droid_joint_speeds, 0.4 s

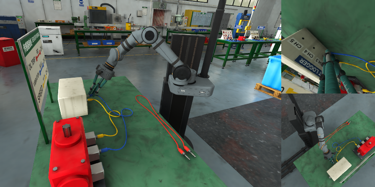R joints 26 68 39 93 35 28 16, 248 -620 66, 25 -50 -83, -39 73 -55, 17. Torso joints 662. Base. Camera 1120 -276 539, -89 -3 -45, -6 100 6

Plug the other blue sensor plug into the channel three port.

[0.06, -0.11, 0.05, -0.13, -0.22, 0.05, 0.23, 1.00, 0.000, 0.000, 0.000, 0.000]
